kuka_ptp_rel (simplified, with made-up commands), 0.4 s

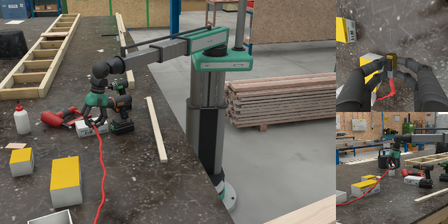R joints 43 190 215 -5 -77 -158, 718 -659 201, 10 -21 -97, -42 88 -24, 15, tips 19 -16 145, 18 16 144, -18 15 144, -18 -16 146. Torso joints 960. Camera 1999 -377 856, -90 4 -43, 4 100 0

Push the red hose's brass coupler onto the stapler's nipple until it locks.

PTP_REL {A1 -0.94, A2 3.9, A3 3.8, A4 0.31, A5 -2.02, A6 2.61}
GRIP(0.5)
